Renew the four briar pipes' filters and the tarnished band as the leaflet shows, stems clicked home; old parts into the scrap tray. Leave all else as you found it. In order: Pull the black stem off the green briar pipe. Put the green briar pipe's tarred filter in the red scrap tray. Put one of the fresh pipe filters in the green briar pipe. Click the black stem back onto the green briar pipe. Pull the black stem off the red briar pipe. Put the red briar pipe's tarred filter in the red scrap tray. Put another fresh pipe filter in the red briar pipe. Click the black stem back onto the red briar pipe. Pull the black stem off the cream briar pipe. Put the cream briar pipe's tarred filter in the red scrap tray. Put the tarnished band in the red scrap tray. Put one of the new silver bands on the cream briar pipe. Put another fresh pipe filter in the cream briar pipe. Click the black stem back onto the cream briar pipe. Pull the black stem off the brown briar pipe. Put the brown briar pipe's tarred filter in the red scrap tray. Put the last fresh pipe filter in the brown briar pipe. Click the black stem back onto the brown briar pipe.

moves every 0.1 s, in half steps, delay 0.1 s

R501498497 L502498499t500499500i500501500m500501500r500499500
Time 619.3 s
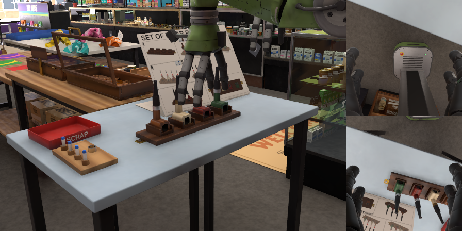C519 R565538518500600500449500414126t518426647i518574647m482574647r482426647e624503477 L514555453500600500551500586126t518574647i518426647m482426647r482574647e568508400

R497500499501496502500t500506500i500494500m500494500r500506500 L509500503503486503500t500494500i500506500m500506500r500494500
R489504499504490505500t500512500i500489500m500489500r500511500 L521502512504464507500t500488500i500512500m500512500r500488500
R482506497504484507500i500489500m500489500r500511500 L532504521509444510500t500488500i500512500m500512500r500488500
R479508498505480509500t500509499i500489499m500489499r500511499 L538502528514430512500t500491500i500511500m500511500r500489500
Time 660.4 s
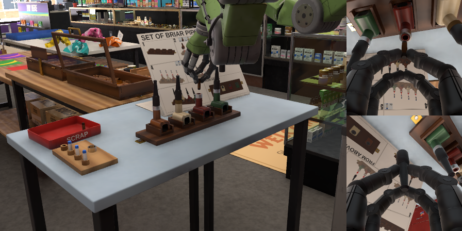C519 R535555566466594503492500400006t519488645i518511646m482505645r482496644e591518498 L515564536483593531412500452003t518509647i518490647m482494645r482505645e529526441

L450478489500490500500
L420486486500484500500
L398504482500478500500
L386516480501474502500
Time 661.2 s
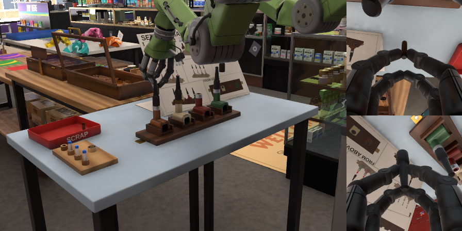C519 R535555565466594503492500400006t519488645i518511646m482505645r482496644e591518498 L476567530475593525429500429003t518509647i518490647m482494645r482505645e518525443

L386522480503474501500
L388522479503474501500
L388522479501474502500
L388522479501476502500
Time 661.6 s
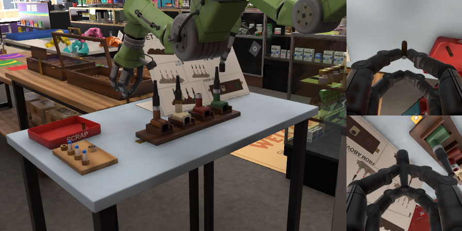C519 R535555565466594503492500400006t519488645i518511646m482505645r482496644e592518498 L452572526470593521443500418003t518509647i518490647m482494645r482505645e509522446

L388522479501476502500
L391524480501476502500
L396528483501476502500
L411538484501480502500
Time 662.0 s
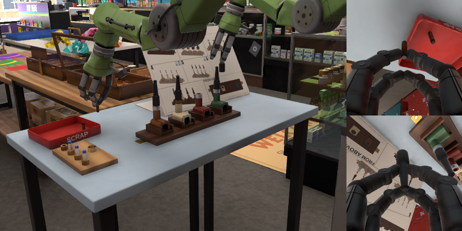C519 R535555565466594503492500400006t519488645i518511646m482505645r482496644e592518498 L429578522467593515458500409003t518509647i518490647m482494645r482505645e497516452

L428546485501484504500
L455550489501488502500
L477542495
L495524497
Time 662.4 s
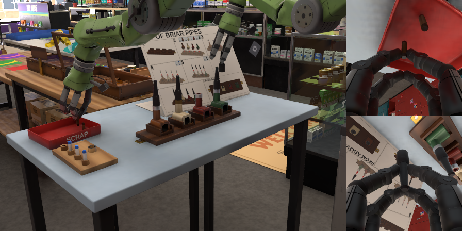C519 R535555565466594503492500400006t519488645i518511646m482505645r482496644e592518498 L418588520465593512467500406003t518509647i518490647m482494645r482505645e488508457

hold
L506498498503500501500
L504498499
hold
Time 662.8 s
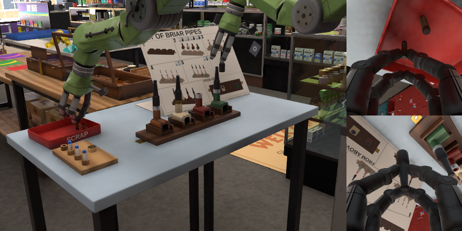C519 R535555565466594503492500400006t519488645i518511646m482505645r482496644e592518498 L418590520465593513467500406003t518509647i518490647m482494645r482505645e489508456

hold
Ri500453461 Lt500491496i500514494m500510495r500489495
L501500497t500497499i500505499m500504499r500496499
Lt500501500i500499500m500499500r500501500
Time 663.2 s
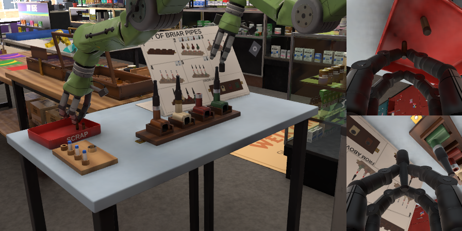C519 R535555565466594503492500400006t519488645i518511646m482505645r482496644e592518498 L418590521465593513467500406004t518510647i518489647m482494645r482505646e488508457

L503494497t500501500i500499500m500499500r500501500
L504472492t500502499i500498499m500498499r500502499
L503450484t500502499i500498499m500498499r500502499
L507448451500502500500t500506500i500495500m500494500r500507500
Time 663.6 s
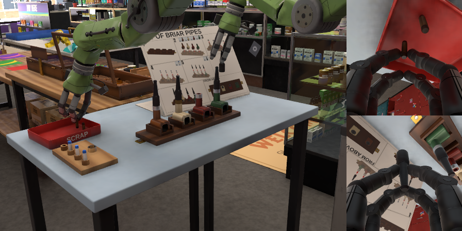C519 R535555565466594503492500400006t519488645i518510646m482505645r482496644e592518498 L418585519465593513467500406009t518512646i518487646m482492645r482508645e490511454

L515460417498504501500t500508500i500492500m500490501r500511501
L519480395497506499500i500494500m500490501r500511501
L519494389499506498500m500493501
L518504387499504498500
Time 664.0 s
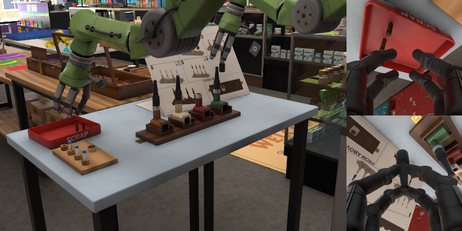C519 R535555565466594503492500400006t519488645i518510646m482505645r482496644e592518498 L421580501466593514463500407023t518520647i518481646m482482646r482518646e499523438

L518504387497504499500
L519504389497506499500
L518504393m500499500
L516508413500504500500
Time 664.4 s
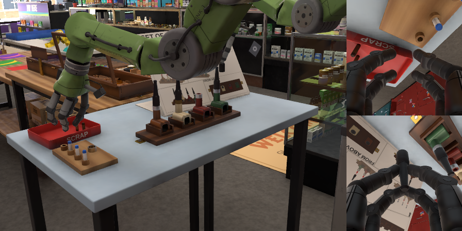C519 R535555565466594503492500400006t519488645i518510646m482505645r482496644e591518498 L425581478467593515460500408023t518520647i518480646m482481646r482520646e508530424

L510508438
L506506467497502499500
hold
hold
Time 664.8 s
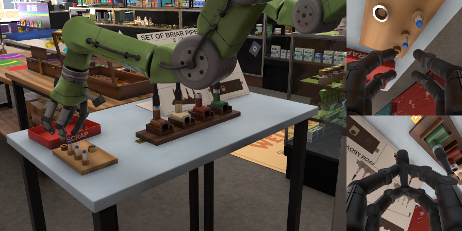C519 R535555565466594503492500400006t519488645i518510646m482505645r482496644e591518498 L426582470468593515458500409023t518520647i518480646m482480646r482520646e512531420

hold
L501518497t500497500i500502500m500502500r500498500
L501532497t500495500i500505500m500504500r500496500
L501530497
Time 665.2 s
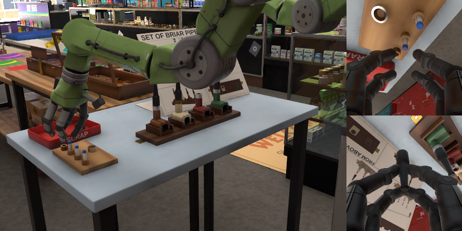C519 R535555565466594503492500400006t519488645i518510646m482505645r482496644e591518498 L426586470468594515458500409020t518518647i518482646m482481646r482518646e512531420

Rt499530482i501453460 L501514497t500495500i500505500m500504500r500496500
Lt500495500i500505500m500504500r500496500
Lt500495500i500505500m500504500r500496500
Lt500495500i500505500m500504500r500496500
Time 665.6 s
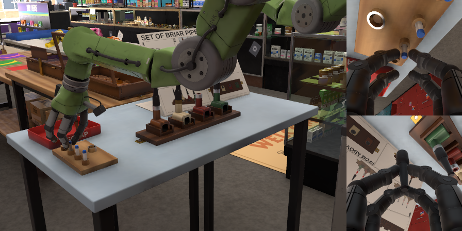C519 R535555565466594503492500400006t518488645i518510646m482505645r482496644e591518498 L426587470468594515458500409008t518512647i518488647m482486646r482514646e512532420

L502496499t500495500i500505500m500504500r500496500
L502480499t500501500i500500499m500504501r500496501
L502458499t500501499i500500499m500504500r500496500
L503428501t500501499m500505500r500495500
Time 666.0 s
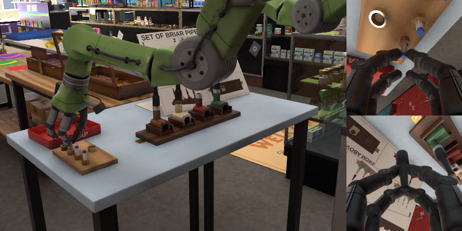C519 R535555565466594503492500400006t518488645i518510646m482505645r482496644e591518498 L426584470468593515458500409007t518511647i518488647m482490647r482509647e512531420

L508408506500502500500t500499500i500501500r500497500
L528408527500506500500t500494498i500507497m500506497r500494497
L549420547500512500500t500490496i500513495m500511494r500489494
L565436565500516500500t500488495i500517493m500515492r500485492
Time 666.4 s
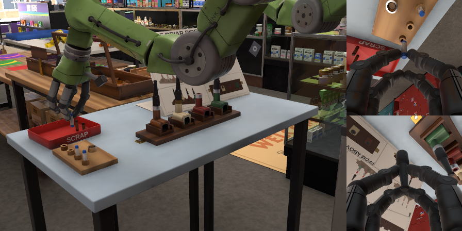C519 R535555565466594503492500400006t518488645i518510646m482505645r482496644e591518498 L432566475468593517454500411005t518510646i518489646m482494646r482506646e512529422

L572450574499518498500t500489495i500516493
L575456577499518498500i500516493
L577456576500518500500
L577454576500520500500
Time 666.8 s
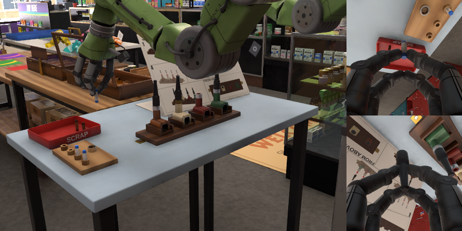C519 R535555565466594503492500400006t518488645i518510646m482505645r482496644e591518498 L447556491470593520444499417004t518509646i518490646m482495645r482506645e514527426

L577456576499520498500t500489495
Re499502503 L578460574501520497500e506478532
L582468572502518499500
L590484566502518499500
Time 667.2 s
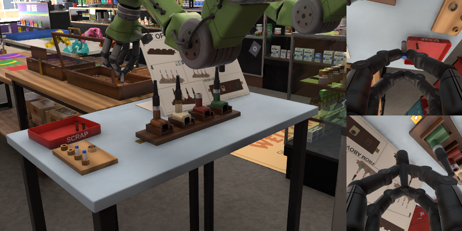C519 R535555565466594503492500400006t518488645i518510646m482505645r482496644e591518498 L463548506473593524433499426004t518509646i518490646m482495645r482506645e516523432

L597502559500520500500
L600512556501520497500
L599516554501520497500
L599518552502518499500
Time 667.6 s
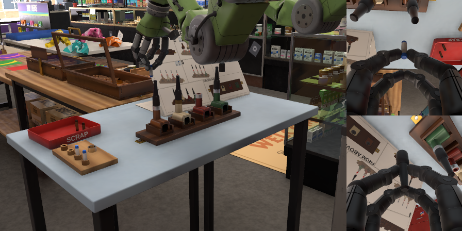C519 R535555565466594503492500400006t518488645i518510646m482505645r482496644e591518498 L483550519476593527424499436004t518509646i518490646m482495645r482506645e521524436

L599518552502518499500
L601518552502520499500
L598522550501520497500
L587530543501516497500
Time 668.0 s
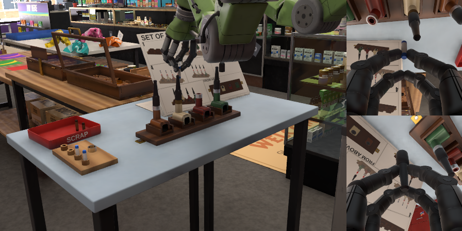C519 R535555565466594503492500400006t518488645i518510646m482505645r482496644e591518498 L504554530480593530416499446004t518509646i518490646m482495645r482506645e526524440

L570540536502514499500
L545544521
L520540508502504499500
Rt501530482i499453459 L504524499
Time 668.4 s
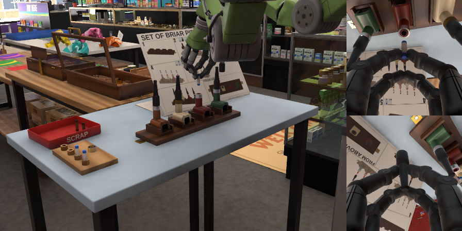C519 R535555566466594503492500400006t518488645i518510646m482505645r482496644e591518498 L515563536482593531412499452004t518509646i518490646m482495645r482506645e529525442

Ri499453459
Ri499453459 L499500496
Ri499453459
Ri499453459 L499500498
Ri499453459 L498508494
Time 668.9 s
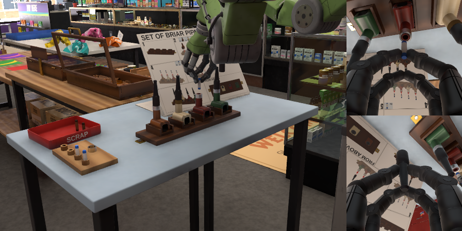C519 R535555565466594503492500400006t519488645i518510646m482505645r482496644e591518498 L515564536482593532412500452004t518509646i518490646m482495645r482506645e529525441

Ri499453459 L498514492
Ri499453459 L498516492
Ri499453459 L498512494
Ri499453459 L499508496
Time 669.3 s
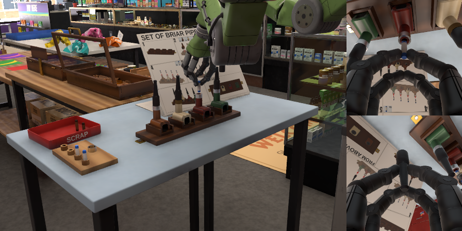C519 R535555566466594503492500400006t519488645i518510646m482505645r482496644e591518498 L514567535482593532412500452004t518509646i518490646m482495645r482506645e529526440

Ri499453459 L499506498
Ri499453459
Ri499453459
Ri499453459
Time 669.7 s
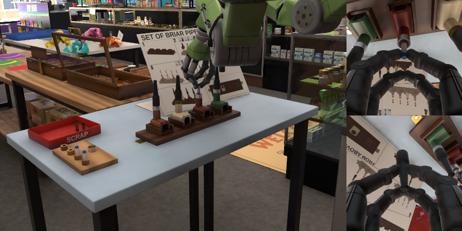C519 R535555566466594503492500400006t519488645i518510646m482505645r482496644e591518498 L514568535482593532412500452004t518509646i518490646m482495645r482506645e529526440

Ri499453459
Ri498453459 L499502498t500492496i500512495m500510495r500490495
Ri498453459 L501512497t500497499i500504499m500504499r500496499
Ri498453459 L501522497t500501500i500499500m500499500r500501500
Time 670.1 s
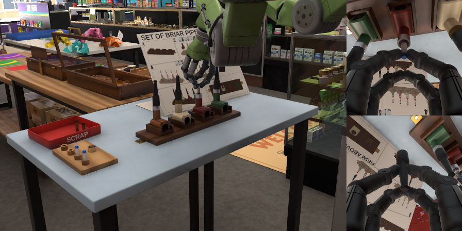C519 R535555565466594503492500400006t519488645i518510646m482505645r482496644e591518498 L514569535482593532412500452004t518509646i518490646m482494645r482506645e529526440

Ri498453459 L501518496t500501500i500499500m500499500r500501500
R496498495i498453459e499492498 Lt500502500i500498500m500498500r500502500e499504498
R481498481i498453459 Lt500502500i500498500m500498500r500502500
R461496462t500530483i498453459 L501494496t500506500i500494500m500493500r500507500
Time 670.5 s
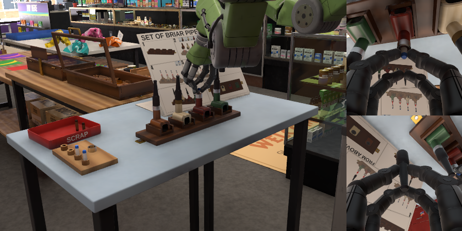C519 R535555565466594503492500400006t519488645i518510646m482505645r482496644e591517498 L514572535482593532412500452008t518512647i518487647m482492646r482508646e529527439

R439496442i498453459 L505476488502500499500t500505500i500495500m500492500r500508500
R425494432i498453459 L509460474505500503500i500497500
R422496422i498453459 L516474440513502506500m500496501r500504501
R430496420i498453459 L519504408521502512500m500498501r500502501
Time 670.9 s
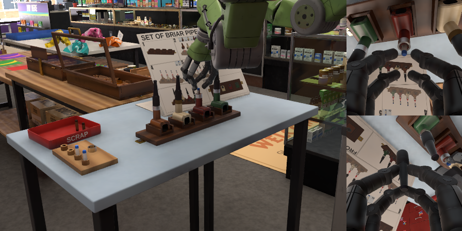C519 R522555554466594503492500400007t518488646i518510646m482505645r482496644e588519493 L516567532481592534412500452018t518517647i518483647m482485646r482515646e530529432

R452496415i498453459 L499534393526504515500
R473496416i498453459 L474548399528506514500m500499500r500501500
R490498430i498453459 L459560417525506513500
R499500450i498453459 L456564441522506510500
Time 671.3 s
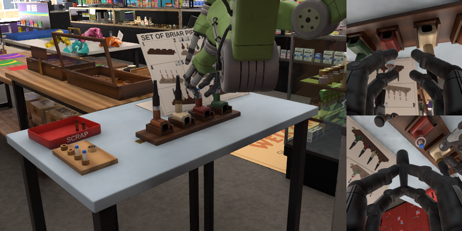C519 R512554537466594503492501400007t518488646i518510646m482505645r482496644e589520486 L513573512475583550411500455018t518517647i518483647m482483647r482517647e530533402

R503500476i498453459 L461554477514504506500
Ri498453459 L472540503508500504500
R501500502498498501500i498453459 L485522513
Ri498453459
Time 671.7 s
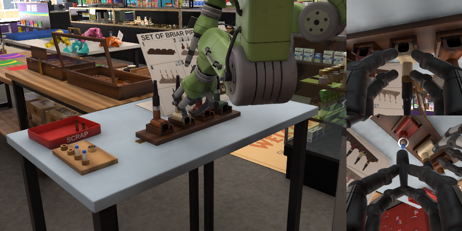C519 R512555532466594503492500400007t518488646i518510646m482505645r482496644e590521485 L506583509473577558410500457018t518517647i518483647m482483647r482517647e531534396

Ri498453459
Ri498453459
Ri498453459
Ri498453459
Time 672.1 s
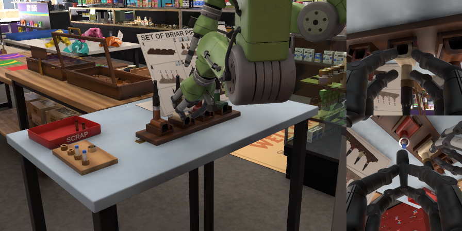C519 R512555533466594502493500400007t518488646i518510646m482505645r482496644e590521485 L506584509472577558410500457018t518517647i518483647m482483647r482517647e531534396

R504498499i498453459
R504498499i498453459
Ri498453459
Ri498453459 L501498497
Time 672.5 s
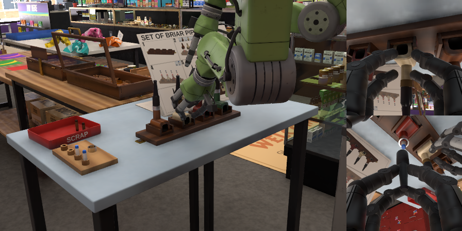C519 R513555533466594502493500400007t518488646i518510646m482505645r482496644e590521485 L506584509472577558410500457018t518517647i518483647m482483647r482517647e531534396

Ri498453459
Ri498453459
R501506496i498453459 Lt500495500i500505500m500505500r500495500
R500524494i498453459
R500532494i498453459 Lt500495500i500505500m500505500r500495500
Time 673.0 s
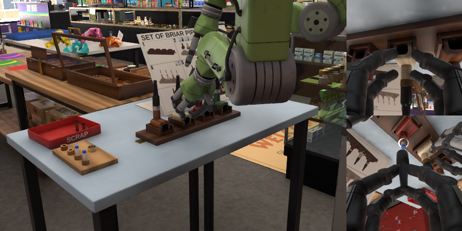C519 R513555532466594502493500400007t518488646i518510646m482505645r482496644e591522484 L506584509472577558410500457014t518515647i518485647m482485647r482515647e531534396

R501530496i498453459 Lt500498499i500503499m500503499r500497499
R501526497i498453459 Lt500495498i500508497m500508497r500492497
R501526497i498453459 Lt500499499i500502499m500502499r500498499
R501526497i498453459 Lt500495499i500507498m500507498r500493498
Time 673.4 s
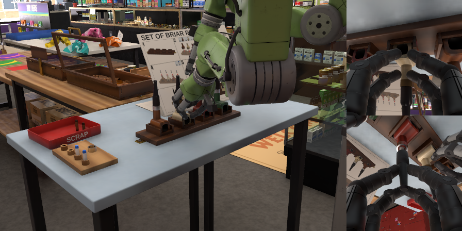C519 R513562532466594502493500400007t518488646i518510646m482505645r482496644e592523483 L506584509472577558410500457003t518510645i518491645m482491645r482509645e531534396

R502526499i498453459 Lt500493497i500510496m500510496r500490496
R502524499i498453459 Lt500491496i500513494m500513494r500487494
R504526499i498453459 Lt500503502i500496502m500496502r500504502
R503528497i498453460
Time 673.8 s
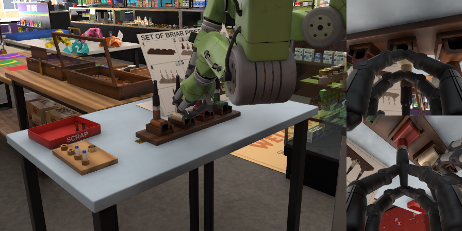C519 R512566532466594503493500400007t518488646i518510646m482505645r482496644e592524483 L506584509472577558410500457000t518507644i518495644m482494644r482506644e531533396

R504528499t500533479i500455465
R502522499
R502510499
R501498497500500500500
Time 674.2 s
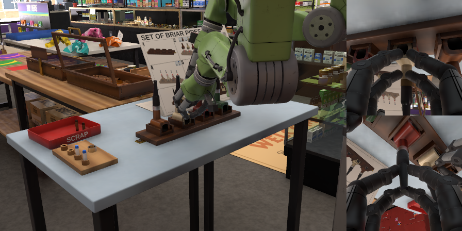C519 R512566532466594503493500400007t518488645i518511646m482505645r482496644e592524483 L506584508472577558410500457003t518510647i518490646m482490646r482510646e531534396

R501490497
R503486497
R503488497
R503492497
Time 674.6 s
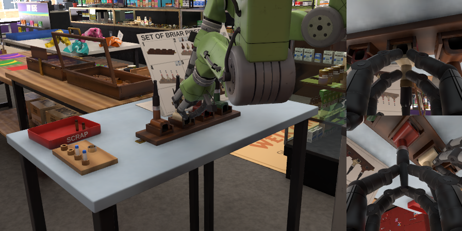C519 R513564532466594503493500400006t518488645i518511646m482505645r482496644e592524483 L506584509472577558410500457004t518510647i518490646m482490646r482510646e531534396

hold
hold
hold
Ri500454463
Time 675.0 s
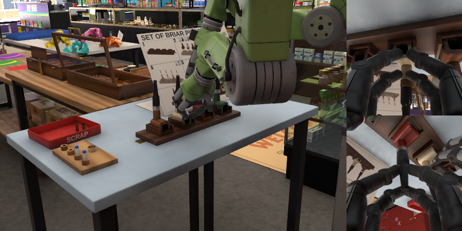C519 R513564532466594503493500400006t518488645i518511646m482505645r482496644e592524483 L506584509472577558410500457004t518510647i518490646m482490646r482510646e531534396

L502500499
L502500499
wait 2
R500506500t500517492i500473486m500476486r500524486
R500510500t500499500i500499500m500499500r500501500
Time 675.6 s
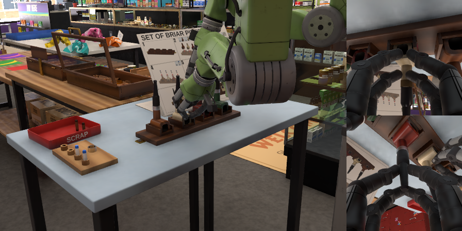C519 R513564532466594503493500400007t518488645i518511646m482505645r482496644e592524483 L506584509472577558410500457004t518510647i518490646m482490646r482510646e531534396

R501508497i500501500m500501500r500499500
Rt500499500i500502500m500501500r500499500
Rt500499499m500501499r500499499
R501496497t500498499i500502499m500502499r500498499
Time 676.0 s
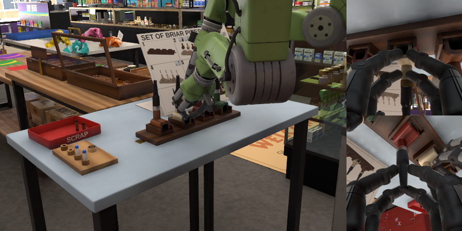C519 R513565532466594503493500400012t518486646i518513647m482507646r482493646e593524483 L506584509472577558410500457004t518510647i518490646m482490646r482510646e531534396

R501478497t500492500i500508499m500511500r500489500
R499454498t500492501i500507500m500511501r500488501
R494430494m500510502
R482420485t500498501m500506501r500494501
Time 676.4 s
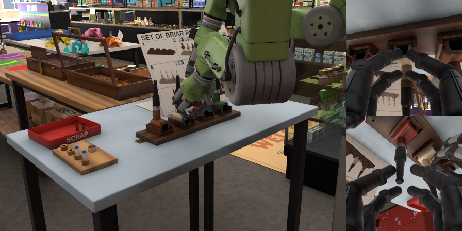C519 R512557531466594503493501400026t518477646i518520646m482517646r482482646e591522484 L506584509472577558410500457004t518510647i518490646m482490646r482510646e531534396

R459442463t500502501
R436476445
R427504435
R433520442 L499500498500502500500
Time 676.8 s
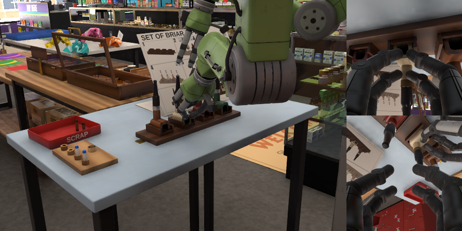C519 R503550523466594503492501400025t518479647i518520646m482520646r482480646e584520485 L506584509472577558410500457004t518510647i518490646m482490646r482510646e531534396

R464550465 L499510498500510500500
R495572491 L499522496500518500500
R509568503 L501524497500514500500
R508546504 L502520499
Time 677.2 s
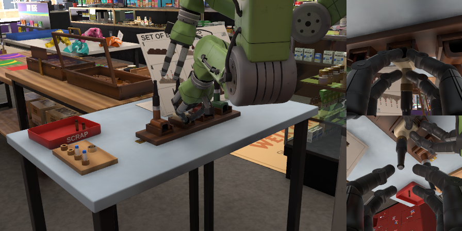C519 R496561518467594503493501400025t518479647i518520646m482520646r482480646e584523483 L505587509477577560407500464001t518508646i518490646m482490646r482510646e532534395

R505522503 Lt500504501
R503510501 Lt500505502
L499512498m500498501
Lt500506502r500500501
